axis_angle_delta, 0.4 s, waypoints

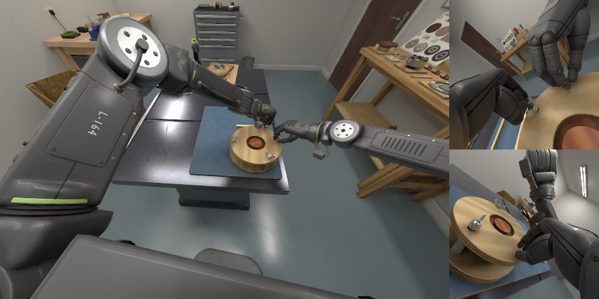R 544 -114 104, 21 36 -91, 46 79 41, 5, tips 13 31 104, 17 48 105, 3 49 105, -11 49 103, -23 51 92. L 613 -75 107, 17 -19 -97, -63 73 -26, 0, tips 17 -37 67, 14 -42 105, 5 -37 62, -8 -34 56, -19 -33 50. Base. Camera 127 13 518, 62 12 -78, 18 -98 0

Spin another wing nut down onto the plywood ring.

right position: 0.0 0.0 -0.8; rotation: -0.36 0.58 0.73 0.2; gripper: 2.3; thumb: -0.2 -1.8 0.3; middle: 0.0 0.0 0.0; ring: 0.0 0.0 0.0; little: 0.0 0.0 0.0
left position: -2.4 0.3 -0.1; rotation: 0.14 0.57 -0.81 0.1; thumb: 0.0 0.0 0.0; index: -0.1 -0.3 0.1; middle: 0.0 0.0 0.0; ring: 0.0 0.0 0.0; little: 0.0 0.0 0.0
base: 0.0 0.0 0.0
